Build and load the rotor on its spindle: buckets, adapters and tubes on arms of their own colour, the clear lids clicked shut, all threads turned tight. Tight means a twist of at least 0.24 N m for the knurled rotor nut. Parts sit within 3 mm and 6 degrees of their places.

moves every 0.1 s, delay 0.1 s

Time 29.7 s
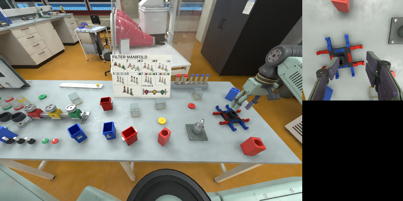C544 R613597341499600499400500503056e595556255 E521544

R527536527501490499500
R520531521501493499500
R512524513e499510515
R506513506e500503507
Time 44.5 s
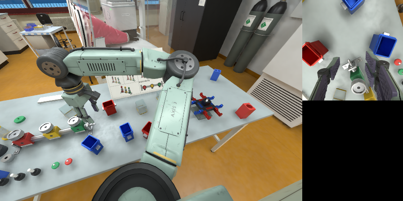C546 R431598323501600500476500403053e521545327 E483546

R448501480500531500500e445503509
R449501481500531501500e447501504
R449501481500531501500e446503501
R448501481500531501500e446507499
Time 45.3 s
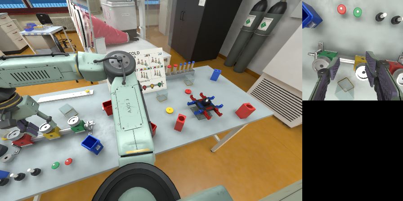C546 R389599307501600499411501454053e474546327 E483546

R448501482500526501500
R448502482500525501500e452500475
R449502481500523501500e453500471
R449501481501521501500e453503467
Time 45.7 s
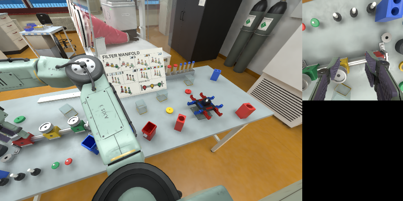C546 R367600298501600499400501493053e452546318 E483546

R449503482501519501500e453509464
R452506484501516501500e457512463
R463510488500511501500e468512470
R476513492500507501500
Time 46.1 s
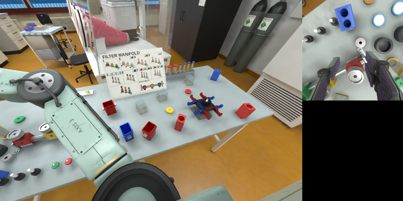C546 R343601289501600500403501525053e432549302 E483546

R489510498
R496504500
hold
hold
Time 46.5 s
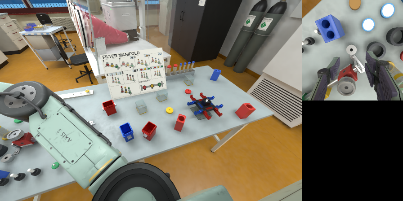C546 R337605287501600500405501531053e426552297 E483546

hold
hold
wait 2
R500500501
hold
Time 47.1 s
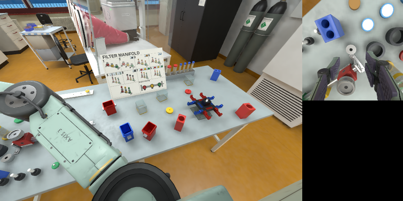C546 R337605287500600500405500531053e426552297 E483546

hold
hold
R502511499
R503523499
R503535499
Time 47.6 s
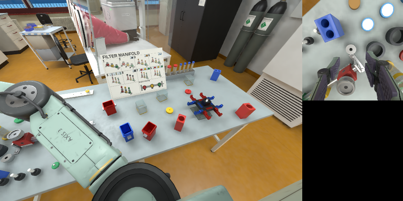C546 R337606287500600500405500531053e426553298 E483546

R502539499e502514508
R502539500
R501537500
R500528500
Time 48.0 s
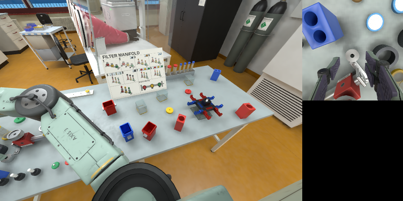C546 R338622287500600500405500531053e427559301 E483546

R500519500
R501510500
hold
hold
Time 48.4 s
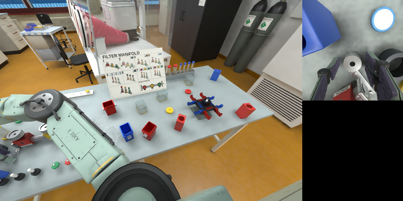C546 R338631287500600500405500531053e427564302 E483546

hold
R499499500500500500460
R499499500500500500460
R500500500500500500460
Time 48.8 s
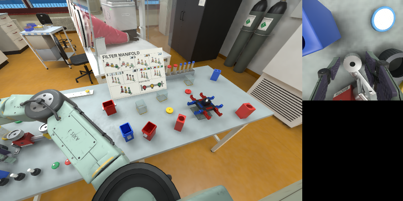C546 R338631287500600500405500531049e427564302 E483546

R500500500500500500460
R500500500500500500461
hold
hold
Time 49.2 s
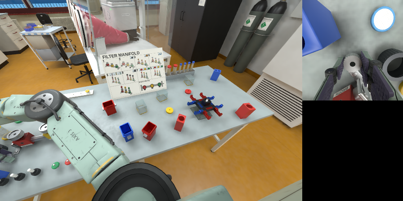C546 R338631287500600500405500531034e427564302 E483546

hold
R500495500
R500485500500499500500
R500470500501497500500e501483496
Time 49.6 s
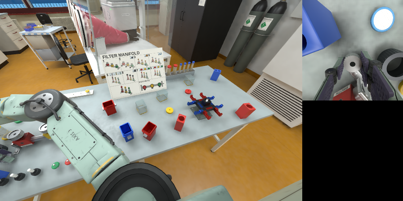C546 R338629287500600500405500531033e427564302 E483546

R501457500501493500500e500477494
R501447500500490500500e502475493
R502444500500489500500e501477492
R512451503500488500500e510477502
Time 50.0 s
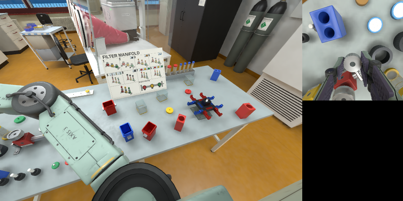C546 R338611287500600500402500521033e428555301 E483546

R529462508500487500500e525477518
R543475513500485500500e539480531
R551486515499484499500e546485535
R553495516499484499500e548493535
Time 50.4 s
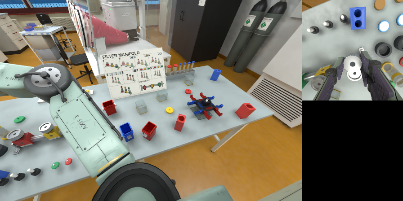C546 R352596290499600501400499500033e438546307 E483546

R555499516499484499500e547506535
R556499516500483499500e547510532
R555499516500482499500e548508527
R555499516500481498500e549504522
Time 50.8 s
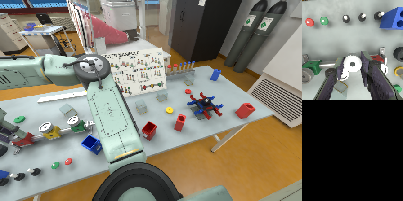C546 R371596296499600501402499479033e458546321 E483546

R554500515499481498500e550505518
R555500516499480499500e552506515
R555500516500480499500e553505511
R555500516500479499500e556503507
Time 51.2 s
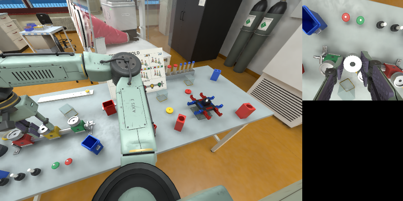C546 R397595304499600500414500449033e480548330 E483546

R554500515500479499500e554506504
R555500515500479499500e555511502
R555500516500479499500e554517500
R554500516499479499500e554512494
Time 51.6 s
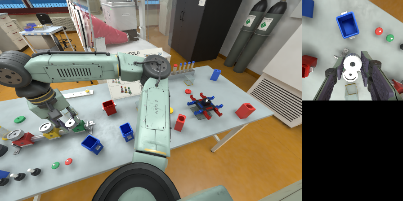C546 R420595310499600501433500426033e504551332 E483546

R554499516499478499500e559502486
R556499516500477499500e561496479
R555499515500478499500e558494474
R555500515500478499500e556501472
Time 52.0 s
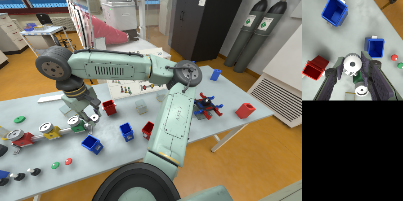C546 R443595317500600501460500408033e528553327 E483546

R555500515500478499500e554502468
R554499515500478500500e551500463
R555499516500478499500e548499460
R554499515500478499500e543499458
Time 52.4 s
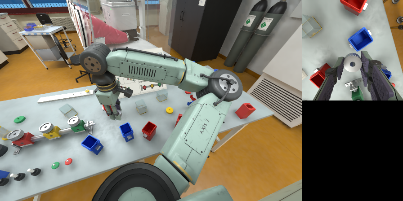C546 R463595323499600500488500401033e552553313 E483546

R555499516500478499500e538497456
R555499516500478500500e534498455
R554499515501479500500e528498456
R554499516501479499500e523496458
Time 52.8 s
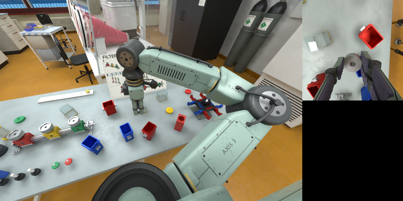C546 R489594330499600500523500403033e568553295 E483546

R555499516500480499500e519498462
R554499515500480499500e515498465
R554499516501480499500e513500468
R553499515501482499500e510504475
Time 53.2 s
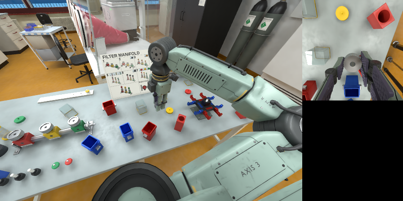C546 R512594337499600500551501414033e577553279 E483546

R554499516500482499500e507498476
R553500516500483500500e505499480
R554499516500483500500e503496483
R553499515501484499500e502495486
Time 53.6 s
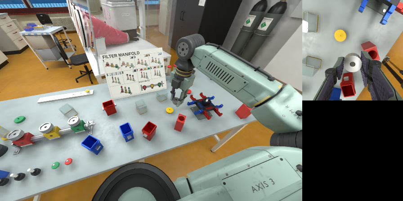C546 R535594343499600500571501429033e580553269 E483546

R555498516501485499500e502499492
R553499515501486499500e502506498
R554500516500486499500e502509501
R554501516500487499500e501508506
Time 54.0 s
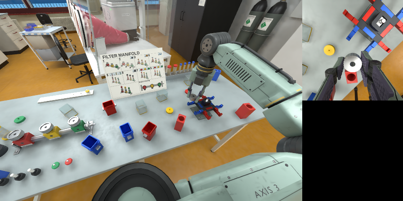C546 R558593350499600500584501446033e581553265 E483546

R552501516500489499500e500507508
R545505514501491499500e500507508
R533509511501494499500e500507507
R519509507500497499500e500506504
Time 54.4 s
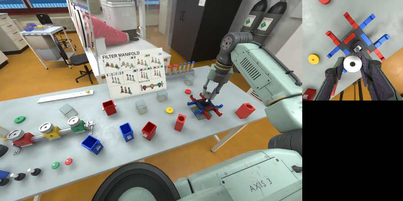C546 R578595356499600500591501460033e582557268 E483546

R507505503e500503502
Re499498500
hold
hold
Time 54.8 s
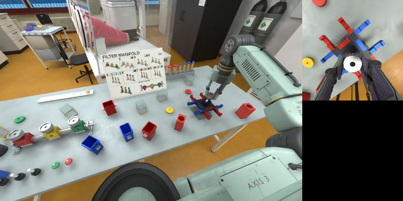C546 R582597357500600500592500461033e582557269 E483546

hold
hold
R498505500501500501500
R497510499
R498511499
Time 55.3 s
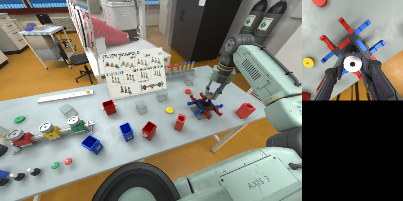C546 R581597357499600501592501461033e582558269 E483546

R499509499
R499508500
R500507500
R500504500
